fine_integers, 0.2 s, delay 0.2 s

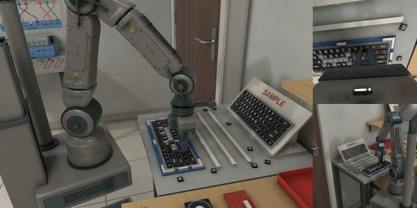R 329 -204 28, 0 0 -100, -26 -97 0, 16. Base. Camera -25 -799 518, 37 82 -44, 90 -43 -5
32936,-20374,2770,31133,-4155,2,1554,0,0,0

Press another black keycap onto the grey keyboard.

32940,-20377,2520,31136,-4160,-2,3054,-3,-1,2
